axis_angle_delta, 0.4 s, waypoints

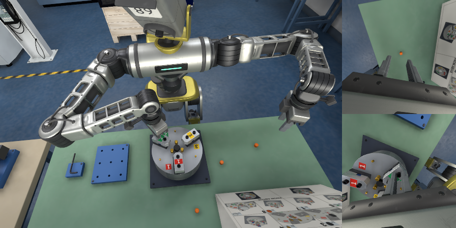R 264 -84 147, 0 0 -100, -83 -56 0, 13. L 289 400 181, 0 0 -100, 93 -36 0, 42. Base. Camera 610 -21 757, -59 0 -81, 9 99 -6

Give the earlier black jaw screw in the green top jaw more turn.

right position: 0.0 0.0 -0.1; rotation: 0.97 -0.23 -0.04 0.1; gripper: 2.6
left position: 0.0 0.0 0.0; rotation: -0.38 -0.19 -0.90 0.1
base: 0.0 0.0 0.0
